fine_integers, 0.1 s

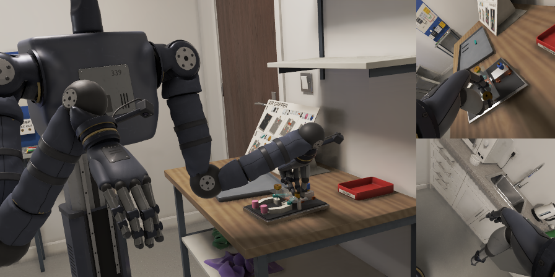R 469 -133 262, 0 0 -100, 100 0 0, 96, tips 15 -12 123, 21 106 124, 4 106 125, -13 107 122, -28 104 102. L 209 532 73, 1 0 -100, 96 -28 1, 16, tips 15 -30 124, 23 -60 125, 6 -63 125, -10 -43 56, -22 -42 51. Base. Camera 1059 -403 524, -79 57 -20, 60 80 -9
46949,-13328,26179,-22211,-22211,17,9600,1495,-1194,12310,2112,10563,12425,395,10617,12531,-1254,10667,12163,-2815,10435,10224,20945,53160,7291,25087,18849,122,1645,1487,-2978,12406,2345,-5967,12457,627,-6279,12549,-1037,-4325,5585,-2206,-4199,5081,0,0,0

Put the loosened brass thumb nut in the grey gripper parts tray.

46922,-13347,26219,-22213,-22214,3,9600,1493,-1193,12310,2112,10562,12425,393,10616,12531,-1256,10666,12164,-2816,10434,10224,20956,53168,8377,25147,18778,122,182,1604,-4921,11804,2250,-5471,12298,592,-5491,12225,-1074,-4276,5555,-2162,-4198,5072,11,13,0
